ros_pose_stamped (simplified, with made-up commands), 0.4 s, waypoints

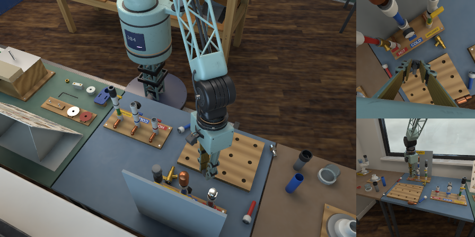R 757 675 125, 15 7 -99, -62 -77 -15, 29. Base. Camera 1170 773 977, -54 -27 -80, -42 91 -2
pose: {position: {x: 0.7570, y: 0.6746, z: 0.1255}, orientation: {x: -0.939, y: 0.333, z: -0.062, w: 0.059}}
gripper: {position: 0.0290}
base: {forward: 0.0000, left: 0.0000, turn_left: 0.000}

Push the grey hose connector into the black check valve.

pose: {position: {x: 0.7286, y: 0.5724, z: 0.1761}, orientation: {x: -0.894, y: 0.390, z: -0.200, w: -0.095}}
gripper: {position: 0.0000}
base: {forward: 0.0000, left: 0.0001, turn_left: 0.000}
